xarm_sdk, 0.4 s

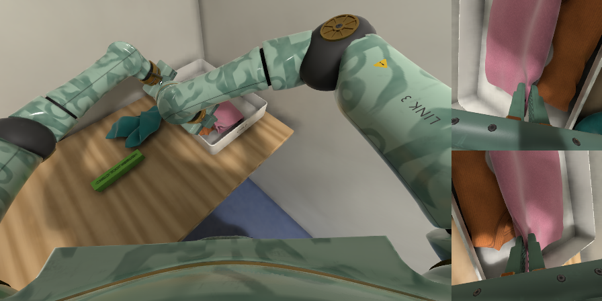R 528 32 62, 47 -32 -83, 55 -63 55, 7. L 666 158 61, 32 -45 -83, -55 63 -55, 8. Base. Camera 163 -2 484, 50 -2 -87, -3 -100 0
right.set_servo_cartesian([527.5, 31.5, 62.5, 146.3, -6.9, 45.6])
right.set_gripper_position(53)
left.set_servo_cartesian([666.1, 157.6, 60.6, -146.7, -2.8, -140.3])
left.set_gripper_position(61)
base.move(0.0, 0.0, 0.0)

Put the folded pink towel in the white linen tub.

right.set_servo_cartesian([524.8, 35.5, 56.6, 144.4, -6.7, 45.9])
right.set_gripper_position(32)
left.set_servo_cartesian([662.9, 162.0, 54.8, -145.1, -2.6, -140.3])
left.set_gripper_position(47)
